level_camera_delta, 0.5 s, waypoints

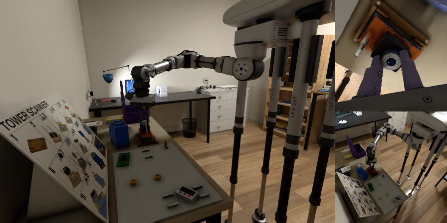R -122 240 789, 0 100 1, -94 0 35, 26. Base. Camera 1160, -1 24 97, 100 3 0

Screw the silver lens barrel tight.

R500501500500487500515 B500500500
